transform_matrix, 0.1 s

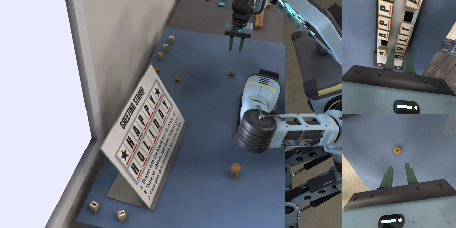R 402 -295 133, 0 0 -100, 99 -10 0, 32. L 316 66 40, 0 0 -100, -99 12 0, 21. Base. Camera 563 1089 1033, 6 -72 -69, -99 -10 2
right matrix: 0.105 0.995 0.000 0.402 0.995 -0.105 0.001 -0.295 0.001 -0.001 -1.000 0.133; gripper: 0.032
left matrix: -0.121 -0.993 -0.003 0.316 -0.993 0.121 -0.005 0.066 0.005 0.003 -1.000 0.040; gripper: 0.021
base: 0.000 0.000 0.000

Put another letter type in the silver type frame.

right matrix: 0.104 0.995 0.000 0.402 0.995 -0.104 0.002 -0.295 0.002 0.000 -1.000 0.133
left gripper: 0.033
